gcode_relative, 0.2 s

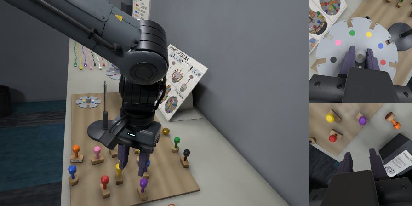R 311 -500 172, 0 0 -100, 86 -51 0, 38. L 341 73 198, 34 -51 -79, -84 -55 0, 23. Base. Camera 246 -852 537, 23 85 -48, 97 -20 11

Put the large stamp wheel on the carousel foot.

T2 G91 G1 X-21.2 Y-50.5 Z45.1 A0.5 B0.2 C-4.9 S0.0
